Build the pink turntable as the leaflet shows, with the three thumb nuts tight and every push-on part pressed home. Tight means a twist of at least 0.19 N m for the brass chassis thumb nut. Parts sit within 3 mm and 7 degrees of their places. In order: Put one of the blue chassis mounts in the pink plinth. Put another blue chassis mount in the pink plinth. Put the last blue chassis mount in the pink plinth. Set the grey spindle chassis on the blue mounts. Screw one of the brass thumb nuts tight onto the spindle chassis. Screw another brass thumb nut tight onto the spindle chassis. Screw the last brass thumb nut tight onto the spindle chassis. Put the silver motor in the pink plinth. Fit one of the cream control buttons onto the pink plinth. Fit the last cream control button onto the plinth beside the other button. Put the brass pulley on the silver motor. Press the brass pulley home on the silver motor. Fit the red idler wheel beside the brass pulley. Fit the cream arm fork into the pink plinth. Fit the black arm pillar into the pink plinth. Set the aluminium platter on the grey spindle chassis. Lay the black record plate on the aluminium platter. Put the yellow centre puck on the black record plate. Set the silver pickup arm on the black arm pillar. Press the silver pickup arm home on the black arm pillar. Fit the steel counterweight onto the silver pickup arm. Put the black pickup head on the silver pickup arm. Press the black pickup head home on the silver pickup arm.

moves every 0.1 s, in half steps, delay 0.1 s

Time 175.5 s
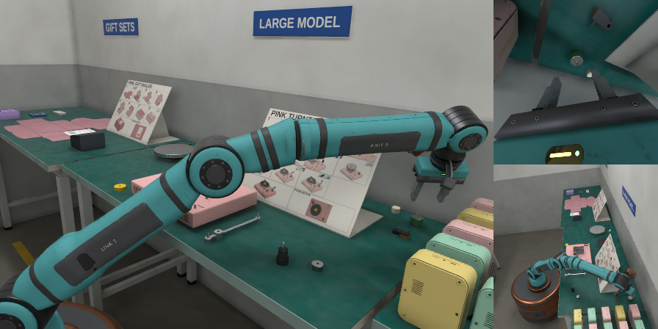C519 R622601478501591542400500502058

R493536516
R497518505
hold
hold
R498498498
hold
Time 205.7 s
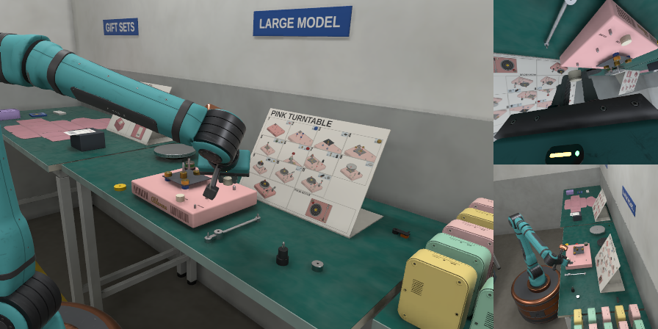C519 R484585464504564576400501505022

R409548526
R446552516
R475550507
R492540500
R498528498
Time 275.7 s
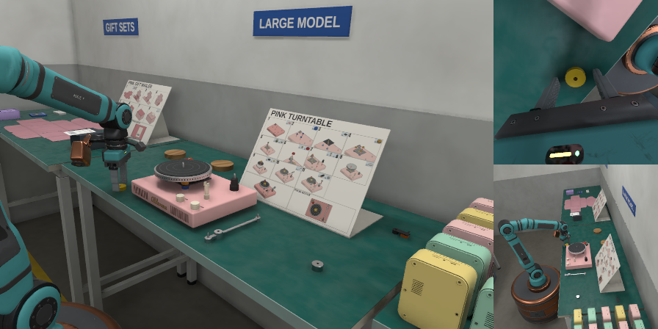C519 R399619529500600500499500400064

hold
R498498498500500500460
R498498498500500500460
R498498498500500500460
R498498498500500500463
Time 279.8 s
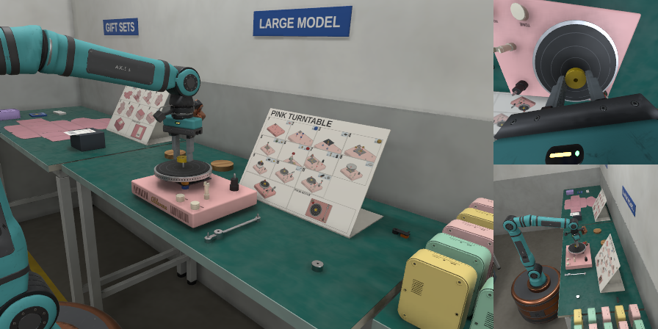C519 R453590516500600500410500543037

R498522498
R498522498
hold
hold
hold
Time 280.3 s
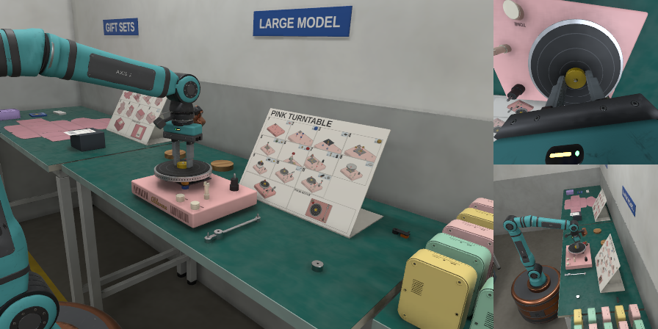C519 R453594516500600500410500543037

R500500500500498498513
hold
R498498498500500500500
hold
R498490498
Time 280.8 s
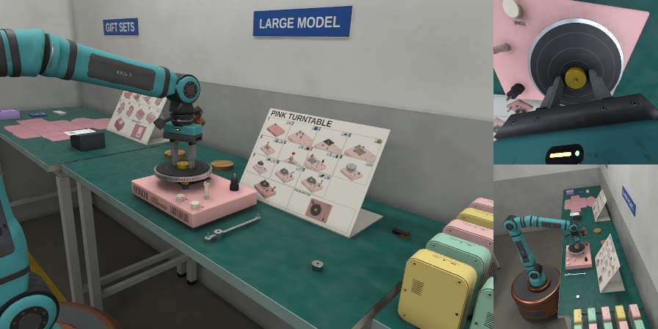C519 R453594516500600500410500543050

R498478498
R501462496500504500500
R504448491500514500500
R512454481500530500500
R520472471500550500500
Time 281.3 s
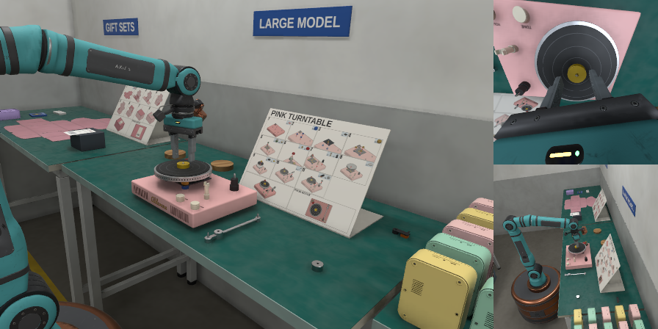C519 R454586515500600500413500550050

R528494459500568500500
R533506452500582498500
R536510447500590498500
R538510447500594498500
R537512445500594500500
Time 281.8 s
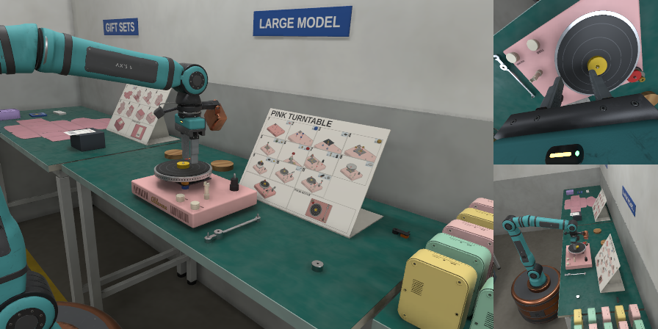C519 R462587504500600500459500591050

R537512445498594500500
R535512443498594500500
R533512444498596498500
R532512442500596498500
R530510442500594498500
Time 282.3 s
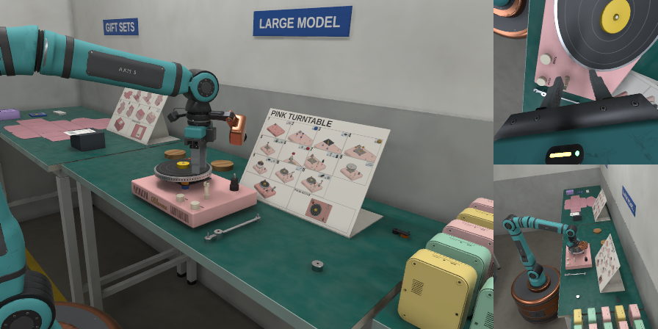C519 R470590492499600500533500594050

R530510442498594500500
R530512440498594500500
R528512441498594500500
R526512439498594498500
R526510439498594498500
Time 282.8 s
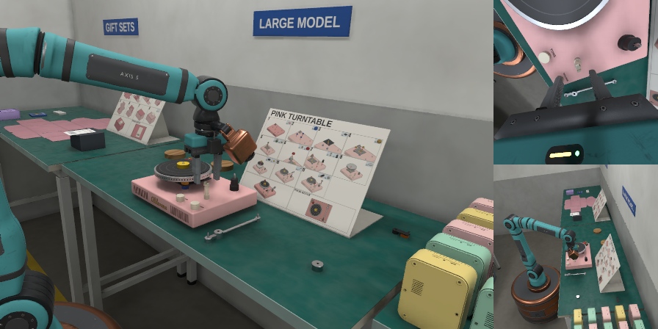C519 R477593478499600500588501547050

R526512439498594498500
R524512440500594500500
R521512438500594500500
R521512436500594500500
R521514436498594500500
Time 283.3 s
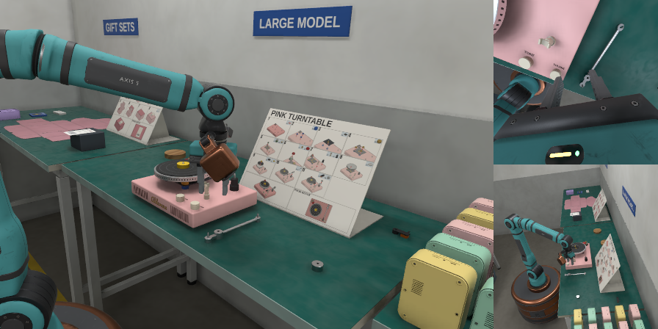C519 R482596464500600501597501475050

R518526443498586500500
R516544451498574500500
R511558465498554500500
R506562478498532500500
R502548489500514498500
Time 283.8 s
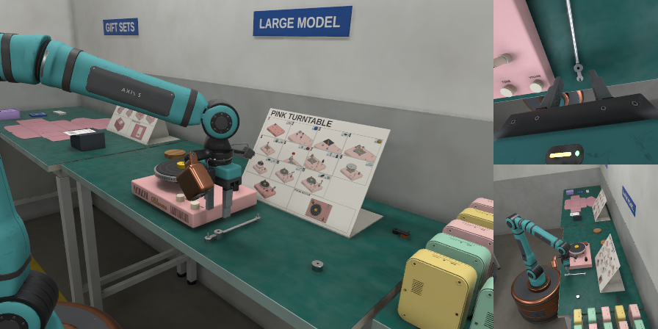C519 R486607454499600500571501429050

R499528496500504498500
hold
hold
R498498500500500500500
hold
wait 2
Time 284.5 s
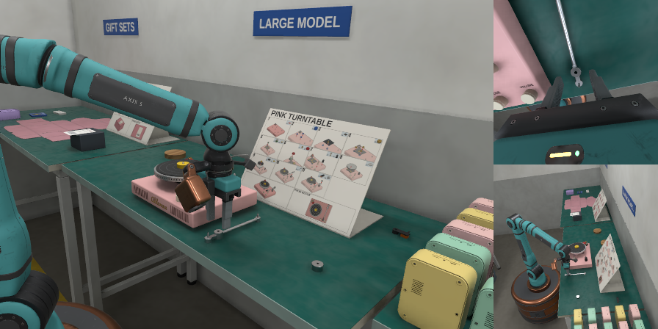C519 R486610454500600500569500428050

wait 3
R498512500
R500526500
R500542500
R500546500
R498534500
hold
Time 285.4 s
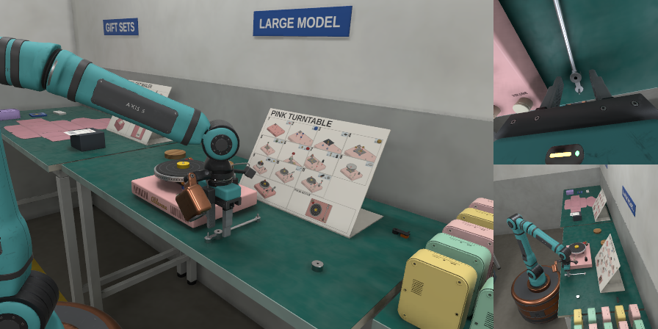C519 R486618454500600500569500428050

R498504498
hold
R498498498500500500460
R498498500500500500460
R498498500500500500460
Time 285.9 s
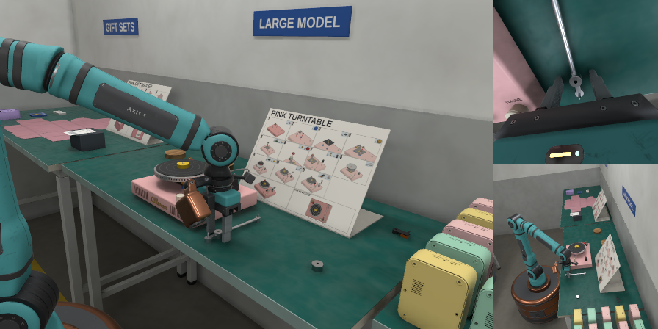C519 R486619454500600500569500428033

R500498500500500500478
hold
hold
hold
hold
R498486500
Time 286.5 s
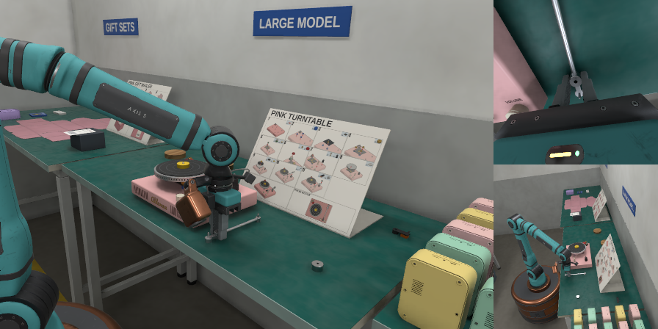C519 R486619454500600500569500428021

R498470500
R498440500
R498414498
R498390500500498500500
R498382502500494500500
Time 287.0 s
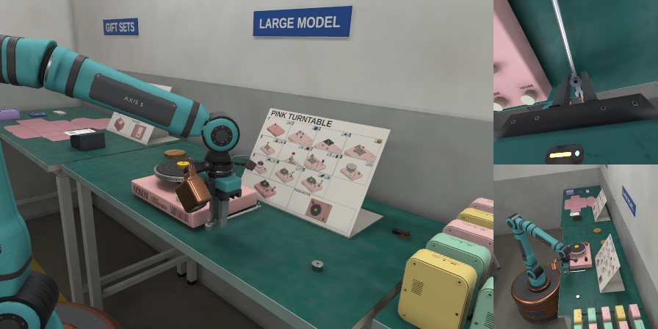C519 R486606454500600500569500428021

R501398512500480500500
R502424520500464500500
R503454532500442500500
R504474538500428500500
R503486544500416500500
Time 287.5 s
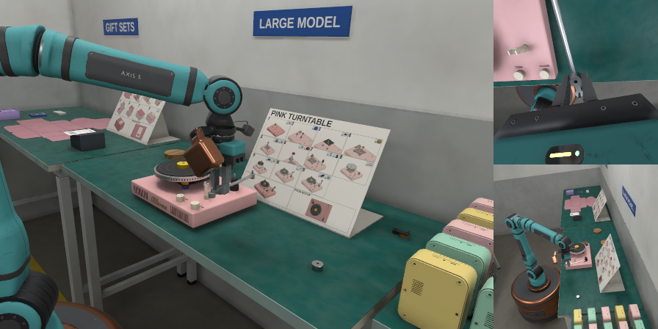C519 R487590459500600500589500454021

R504490548500412500500
R504492548502412500500
R504494548502412500500
R506492548502410500500
R506492548502410500500
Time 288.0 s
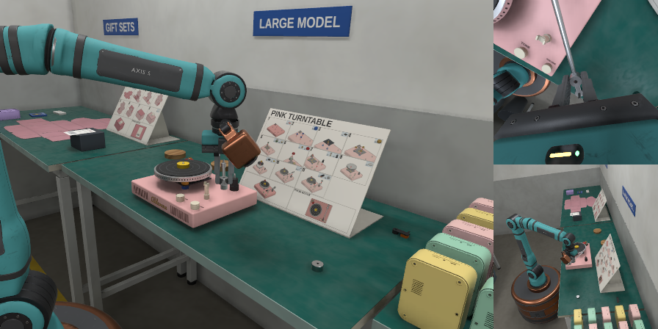C519 R488588470500600500598501522021

R504492548502410500500
R504494548502412500500
R504492548500410500500
R504492548500410500500
R504492548502410500500
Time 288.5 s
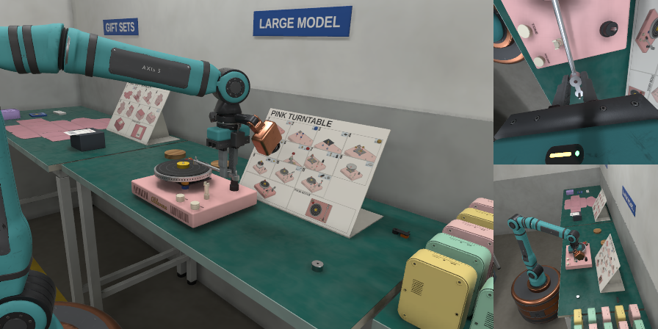C519 R490587481500600499559501580021

R504492548502412500500
R506492548502412500500
R506492548500410500500
R504492546500410500500
R504492546502410500500
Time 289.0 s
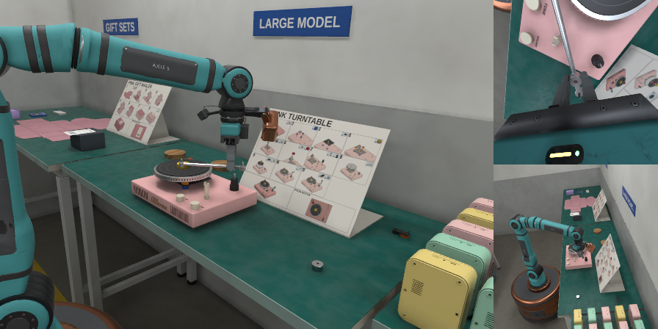C519 R492586492500600499493501600021

R504492546502412502500
R504494546502416502500
R505498540500426500500
R503504532500440500500
R500518520500460500500
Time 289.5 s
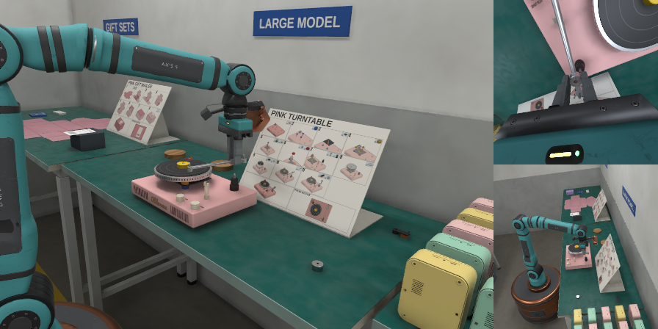C519 R493586502500600499436501577021

R500528510500478500500
R498528502502490500500
R500522498
R498512498
hold
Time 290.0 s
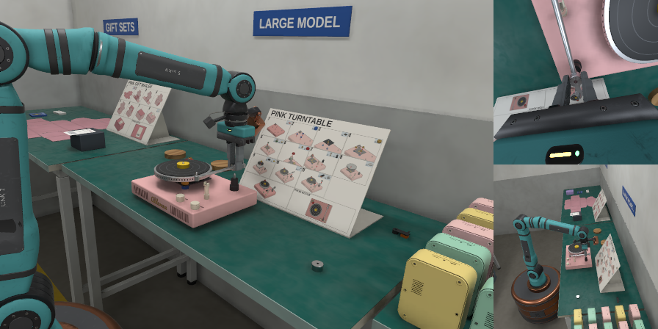C519 R493591504500600500428500570021

hold
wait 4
R500504498
R500512498
R500520498498500502500
R497522497
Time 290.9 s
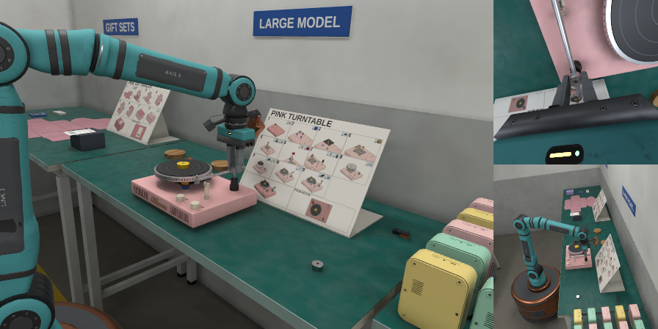C519 R494594504500600500428500570021

R498522498
R498520498
hold
hold
hold
R500502498500500500510
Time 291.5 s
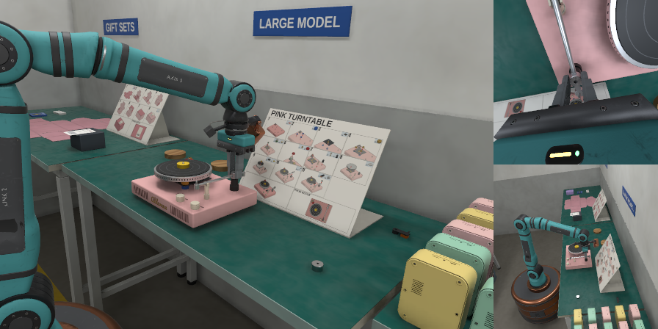C519 R493597504500600500428500570021

R500498498
R498490498
R497476497
R497468497
R497470497
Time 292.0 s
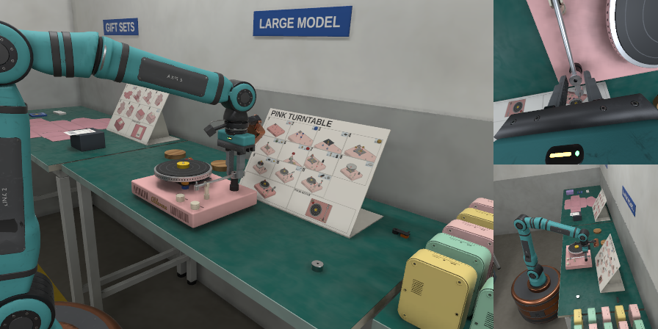C519 R493595504500600499428500570031

R498478498
hold
hold
R498498498500500500469
hold
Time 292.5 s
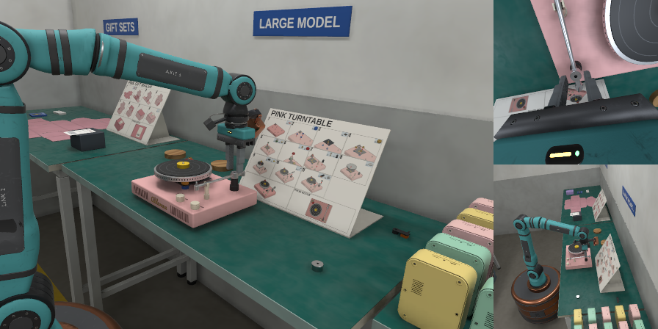C519 R493592503499600499428500570030

hold
hold
hold
R500502498
R500510498
R500518498
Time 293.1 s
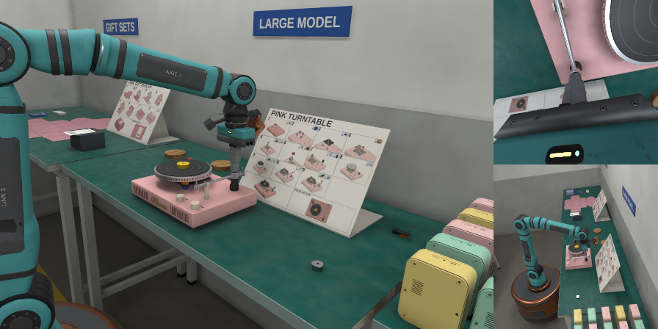C519 R493593503499600499428500570000

R498522498
R498526498
R498530498
hold
R498532498
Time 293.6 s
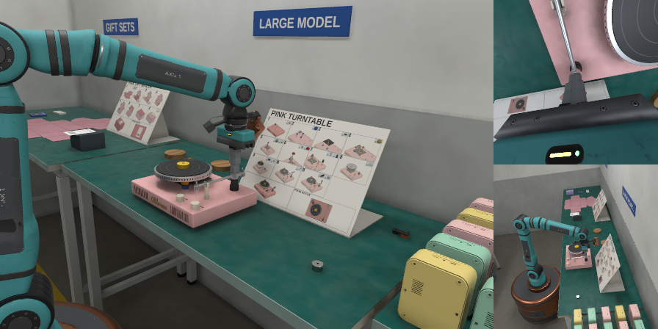C519 R493594503500600500428500570000

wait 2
R498520498
R498506498
R499480496500502500500
R502454491500504500540
R511448475500510500540
R521464457500518500540
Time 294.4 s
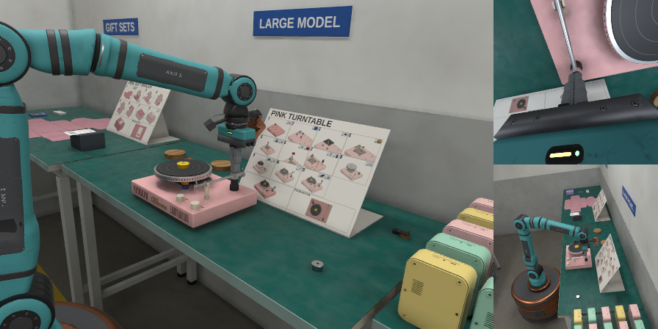C519 R494591503500600500429500571010

R542494429500530500520
R556514408500542500500
R566528391500550500500
R571534382500554498500
R574536378498554498500
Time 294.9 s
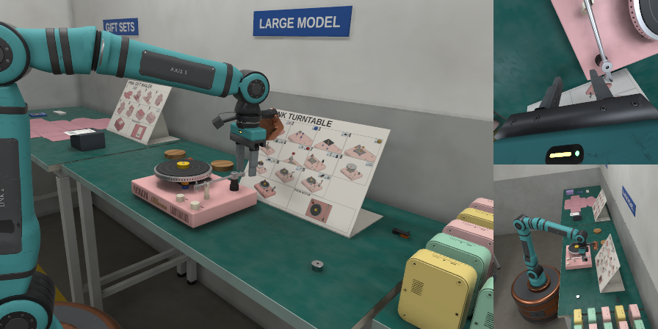C519 R505590485499600501452499588052

R575534375498554498500
R578534377498554498500
R576536377498556498500
R576536377498556500500
R576536377500556500500
